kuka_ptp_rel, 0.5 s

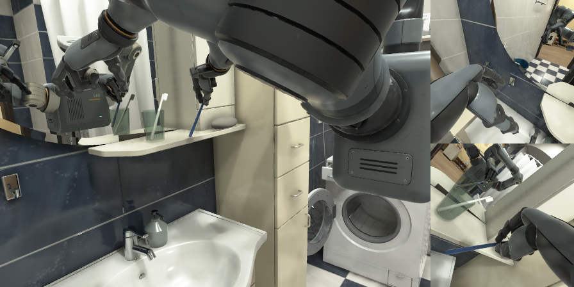R joints 133 30 -97 89 -105 97 -87, 537 43 1344, 32 -36 -88, 86 -26 43, 0, tips 16 39 123, 24 55 125, 6 45 64, -14 43 57. L joints 112 128 -89 117 -93 63 -96, 503 389 1395, 52 -38 -76, -58 -81 0, 83, tips 17 3 124, 28 -96 125, 6 -97 125, -13 -41 67. Torso joints 805. Camera -62 674 1395, 65 -73 -21, -75 -66 -5

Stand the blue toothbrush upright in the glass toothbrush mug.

R: PTP_REL {A1 3.14, A2 -6.04, A3 2.26, A4 -21.65, A5 -2.93, A6 -10.03, A7 -37.19}
L: PTP_REL {A1 -0.03, A2 -0.03, A3 -0.07, A4 -0.10, A5 0.02, A6 -0.08, A7 -0.07}
L: GRIP(83.5)
